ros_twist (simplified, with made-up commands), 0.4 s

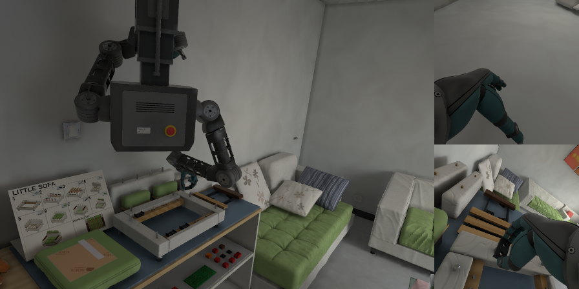R 318 -254 188, -1 0 -100, 31 -95 0, 40, tips 15 21 124, 23 76 125, 6 76 125, -10 43 56. L 530 -139 912, 67 51 -54, -71 65 -27, 96, tips 15 12 123, 21 -106 124, 4 -106 125, -13 -107 122. Base. Camera -1207 132 864, 91 -33 -25, -31 -95 9

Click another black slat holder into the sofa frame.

right_twist: {linear: {x: 0.000, y: 0.000, z: 0.000}, angular: {x: 0.00, y: 0.00, z: 0.00}}
right_gripper: {position: 0.025}
right_thumb: {thumb_x: 0.000, thumb_y: 0.000, thumb_z: 0.000}
right_index: {index_x: 0.000, index_y: 0.000, index_z: 0.000}
right_middle: {middle_x: 0.000, middle_y: 0.000, middle_z: 0.000}
right_ring: {ring_x: 0.000, ring_y: 0.000, ring_z: 0.000}
left_twist: {linear: {x: 0.000, y: 0.000, z: 0.000}, angular: {x: 0.00, y: 0.00, z: 0.00}}
left_gripper: {position: 0.096}
left_thumb: {thumb_x: 0.000, thumb_y: 0.000, thumb_z: 0.000}
left_index: {index_x: 0.000, index_y: 0.000, index_z: 0.000}
left_middle: {middle_x: 0.000, middle_y: 0.000, middle_z: 0.000}
left_ring: {ring_x: 0.000, ring_y: 0.000, ring_z: 0.000}
cmd_vel: {linear: {x: -0.127, y: 0.198}, angular: {z: -0.006}}
